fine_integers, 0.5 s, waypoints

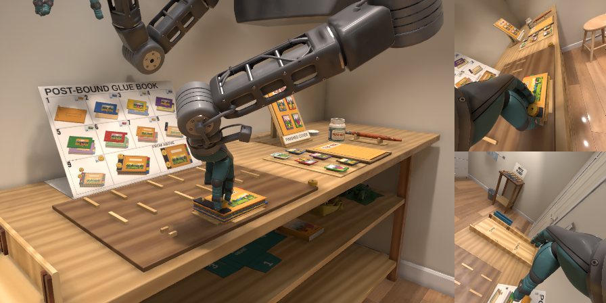R 506 -214 432, 0 0 -100, 100 0 0, 96, tips 15 -12 123, 21 106 124, 4 106 125, -13 107 122. L 384 108 57, 0 0 -100, 86 52 0, 34, tips 15 -23 124, 24 -71 125, 7 -72 125, -10 -40 66. Base. Camera 883 596 333, -71 -67 -24, -69 73 0
50647,-21426,43233,-22208,-22215,-16,9600,1493,-1203,12306,2112,10564,12424,394,10632,12533,-1255,10668,12163,38370,10839,5681,15445,27345,40,3365,1537,-2268,12425,2372,-7070,12500,665,-7196,12549,-998,-4028,6560,0,0,0

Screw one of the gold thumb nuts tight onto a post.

50618,-21444,43201,-22210,-22222,4,9600,1492,-1200,12307,2112,10562,12425,393,10631,12533,-1256,10666,12164,38215,10884,5662,360,31400,50,3400,1575,-2259,12426,2373,-7100,12499,662,-7249,12550,-1000,-4025,6577,-4,-1,0
